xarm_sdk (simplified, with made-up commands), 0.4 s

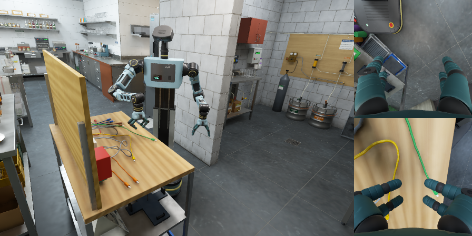R 465 -118 936, 0 0 -100, -59 81 0, 37, tips 19 -26 111, 19 27 111, -19 26 110, -19 -27 111. L 272 340 834, 0 0 -100, 0 100 0, 112, tips 19 66 131, 19 -66 131, -19 -66 131, -19 66 131. Base. Camera 1660 188 1540, -92 -3 -39, -6 100 5
right.set_servo_cartesian([464.8, -117.9, 935.9, 179.9, -0.3, -143.7])
right.set_gripper_position(280)
right.move_thumb(18.6, -26.3, 110.6)
right.move_index(18.6, 26.7, 111.0)
right.move_middle(-18.6, 26.2, 110.5)
right.move_ring(-18.6, -26.7, 111.0)
left.set_servo_cartesian([271.8, 339.8, 834.3, 179.8, -0.2, 180.0])
left.set_gripper_position(850)
left.move_thumb(18.6, 66.0, 131.1)
left.move_index(18.6, -66.1, 131.0)
left.move_middle(-18.6, -66.1, 131.1)
left.move_ring(-18.6, 66.0, 131.1)
base.move(0.0, 0.0, 0.0)

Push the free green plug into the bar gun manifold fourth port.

right.set_servo_cartesian([461.3, -38.2, 919.5, 179.9, 0.1, -117.7])
right.set_gripper_position(278)
right.move_thumb(18.6, -27.3, 110.5)
right.move_index(18.6, 27.5, 110.9)
right.move_middle(-18.6, 27.0, 110.6)
right.move_ring(-18.6, -26.9, 111.0)
left.set_servo_cartesian([271.8, 340.2, 834.0, 179.9, -0.1, 180.0])
left.move_thumb(18.6, 66.1, 131.0)
left.move_ring(-18.6, 66.1, 131.0)
